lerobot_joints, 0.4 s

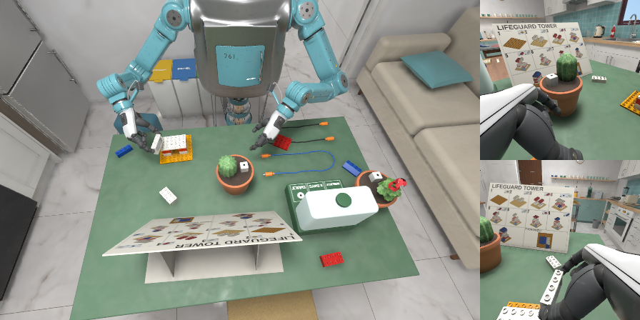R joints 16 42 11 113 65 -74 33, 494 -319 113, 10 60 -79, 99 -15 1, 39, tips 15 10 124, 15 83 125, 6 45 62. L joints 43 34 -42 118 48 -64 60, 476 41 97, -11 -61 -79, -98 18 0, 46, tips 15 -5 124, 15 -89 125, 6 -43 74. Torso joints 317. Base. Camera 970 -33 756, -52 3 -85, 3 100 1
{"right_j1.pos": 15.8, "right_j2.pos": 42.3, "right_j3.pos": 11.1, "right_j4.pos": 112.6, "right_j5.pos": 64.9, "right_j6.pos": -74.1, "right_j7.pos": 32.5, "right_grip.pos": 41, "right_thumb_x.pos": 15.1, "right_thumb_y.pos": 9.9, "right_thumb_z.pos": 124.4, "right_index_x.pos": 15.5, "right_index_y.pos": 83.4, "right_index_z.pos": 125.4, "right_middle_x.pos": 6.1, "right_middle_y.pos": 44.6, "right_middle_z.pos": 62.4, "left_j1.pos": 43.1, "left_j2.pos": 34.0, "left_j3.pos": -42.4, "left_j4.pos": 117.6, "left_j5.pos": 47.8, "left_j6.pos": -64.5, "left_j7.pos": 59.7, "left_grip.pos": 48, "left_thumb_x.pos": 14.8, "left_thumb_y.pos": -4.9, "left_thumb_z.pos": 124.1, "left_index_x.pos": 15.2, "left_index_y.pos": -88.9, "left_index_z.pos": 125.2, "left_middle_x.pos": 6.4, "left_middle_y.pos": -43.5, "left_middle_z.pos": 73.8, "t1.pos": 316.7, "forward.pos": 0.0, "left.pos": 0.0, "turn_left.pos": 0.0}

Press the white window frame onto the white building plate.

{"right_j1.pos": 12.5, "right_j2.pos": 42.9, "right_j3.pos": 11.5, "right_j4.pos": 114.3, "right_j5.pos": 75.6, "right_j6.pos": -76.0, "right_j7.pos": 21.1, "right_grip.pos": 25, "right_thumb_x.pos": 15.3, "right_thumb_y.pos": 21.5, "right_thumb_z.pos": 123.6, "right_index_x.pos": 15.4, "right_index_y.pos": 72.3, "right_index_z.pos": 124.5, "right_middle_x.pos": 6.1, "right_middle_y.pos": 44.7, "right_middle_z.pos": 62.3, "left_j1.pos": 43.1, "left_j2.pos": 34.0, "left_j3.pos": -42.4, "left_j4.pos": 117.6, "left_j5.pos": 47.8, "left_j6.pos": -64.5, "left_j7.pos": 59.7, "left_grip.pos": 48, "left_thumb_x.pos": 15.0, "left_thumb_y.pos": -4.8, "left_thumb_z.pos": 124.1, "left_index_x.pos": 15.2, "left_index_y.pos": -88.9, "left_index_z.pos": 125.2, "left_middle_x.pos": 6.4, "left_middle_y.pos": -43.7, "left_middle_z.pos": 73.7, "t1.pos": 316.7, "forward.pos": 0.0, "left.pos": -0.2, "turn_left.pos": 0.0}
